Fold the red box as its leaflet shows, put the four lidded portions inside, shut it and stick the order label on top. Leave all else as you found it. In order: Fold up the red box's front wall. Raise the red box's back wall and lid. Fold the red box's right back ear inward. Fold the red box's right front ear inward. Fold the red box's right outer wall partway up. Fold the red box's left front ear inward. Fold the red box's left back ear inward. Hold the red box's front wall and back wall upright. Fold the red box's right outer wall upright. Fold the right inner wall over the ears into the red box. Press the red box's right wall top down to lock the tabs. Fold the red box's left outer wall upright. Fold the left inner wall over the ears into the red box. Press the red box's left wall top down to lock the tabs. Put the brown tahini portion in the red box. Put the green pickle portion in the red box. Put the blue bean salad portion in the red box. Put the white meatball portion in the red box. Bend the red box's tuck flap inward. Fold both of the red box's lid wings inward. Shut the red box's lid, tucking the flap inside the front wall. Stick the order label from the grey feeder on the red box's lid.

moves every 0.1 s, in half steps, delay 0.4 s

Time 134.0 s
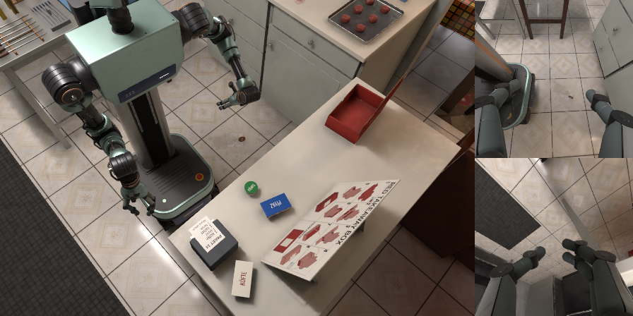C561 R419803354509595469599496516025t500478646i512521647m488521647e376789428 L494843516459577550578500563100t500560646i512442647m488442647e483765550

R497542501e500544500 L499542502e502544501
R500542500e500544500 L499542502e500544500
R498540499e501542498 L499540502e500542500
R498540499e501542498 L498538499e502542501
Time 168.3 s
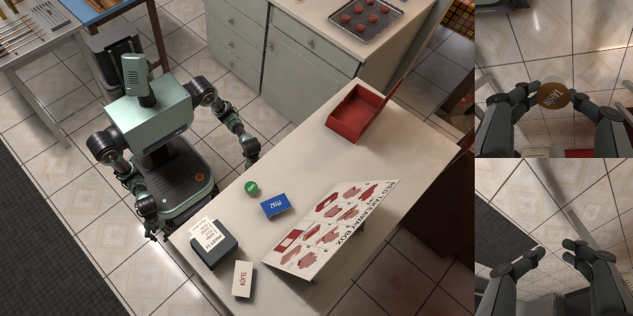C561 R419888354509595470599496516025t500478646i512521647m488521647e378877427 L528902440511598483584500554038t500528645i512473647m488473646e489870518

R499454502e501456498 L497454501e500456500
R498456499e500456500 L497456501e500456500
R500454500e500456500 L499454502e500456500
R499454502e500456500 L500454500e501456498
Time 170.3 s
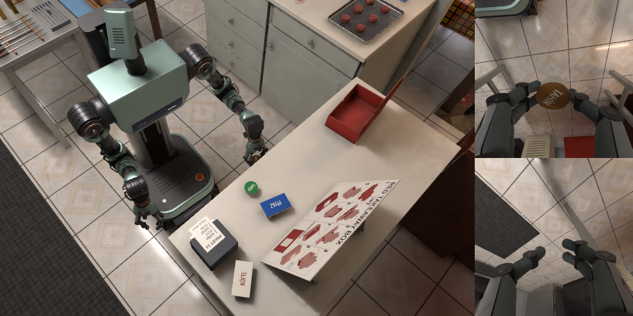C561 R419844354509595470599496516025t500478646i512521647m488521647e377832427 L528858441511598483584500554038t500528645i512473647m488473646e488825519

hold
R500494500 L500494500
R500488500e501492498 L500488500e503492499
R499480502e500484500 L500480500e500482500
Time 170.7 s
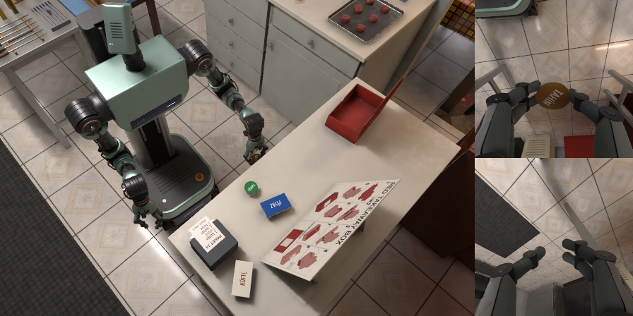C561 R419841354508595470599496516025t500478646i512521647m488521647e377828428 L528855440511598483584500554038t500528645i512473647m488473646e488822518

R497474501e499474502 L497472501e500474500
R497468501e500468500 L497468501e500468500
R497462501e500462500 L497460501e500462500
R499454502e501458498 L499454502e503458499
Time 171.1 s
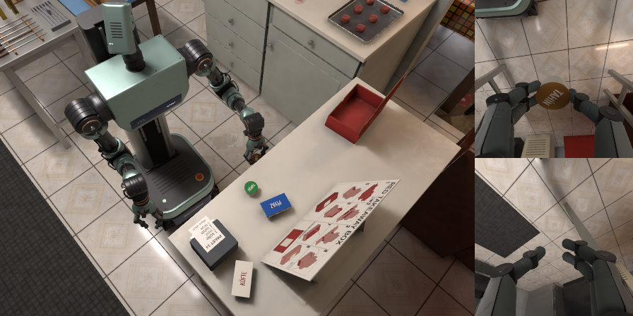C561 R419840354509595470599496516025t500478646i512521647m488521647e377828428 L528854440511598483584500554038t500528645i512473647m488473646e488821518

R499448502e505456496 L499446502e506454499
R500444500e506456494 L500444500e507454500
R500448500e505456496 L498446499e506454499
R500454500e501458498 L497454501e501458498
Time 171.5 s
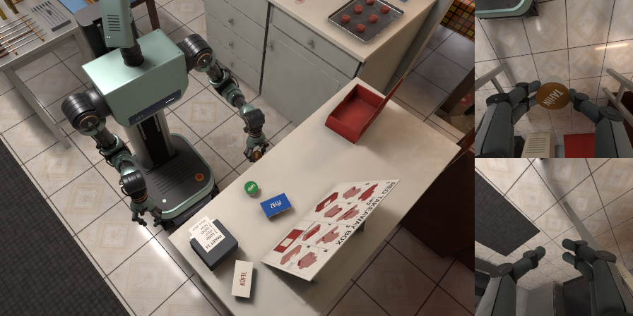C561 R419833354508595469599496516025t500478646i512521647m488521647e377822428 L528847440511598483584500554038t500528645i512473647m488473646e488815518

R497458501e500458500 L497456501e500458500
R497458501e500458500 L499456502e500458500
R497454501e500456500 L499454502e500456500
R499452502e501456498 L500452500e501456498
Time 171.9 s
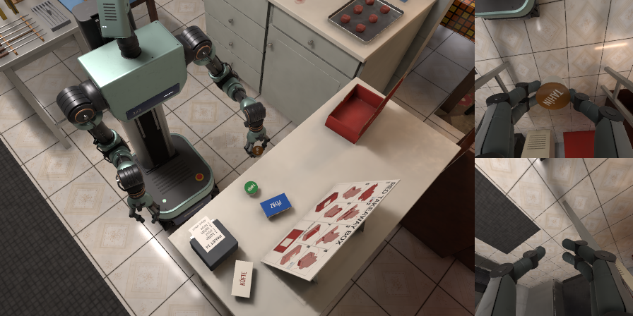C561 R419822354509595470599496516025t500478646i512521647m488521647e378813427 L528836440511598483584500554038t500528645i512473647m488473646e489805519

R499456502e500456500 L498456499e500456500
R499460502e499458502 L497458501e498458499
R497456501e500458500 L497456501e500458500
R497454501e501458498 L497454501e500458500
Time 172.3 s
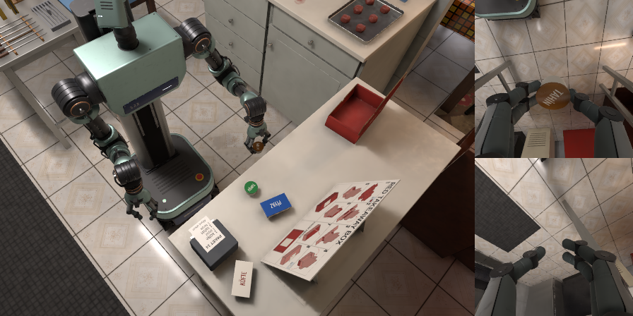C561 R419813354509595469599496516025t500478646i512521647m488521647e378804427 L528827441511598483584500554038t500528645i512473647m488473646e489796519

R498456499e501456498 L499454502e500456500
R500460500e499458502 L499458502e500458500
R499456502e501458498 L499454502e503456499
R499454502e501458498 L497454501e501458498
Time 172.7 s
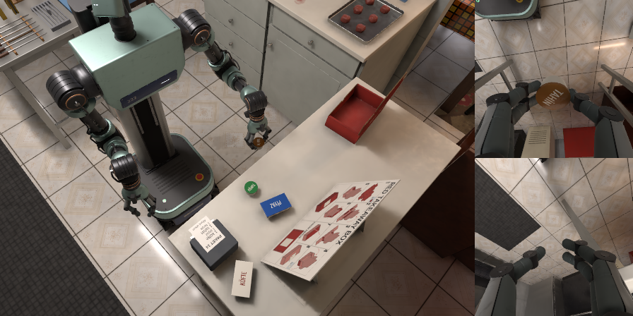C561 R419804354509595469599496516025t500478646i512521647m488521647e378795427 L528818440511598483584500554038t500528645i512473647m488473646e489788518

R497456501e500458500 L498456499e500458500
R497458501e500458500 L498458499e498458499
R497458501e498458499 L499458502e500458500
R497456501e501458498 L499454502e502458501
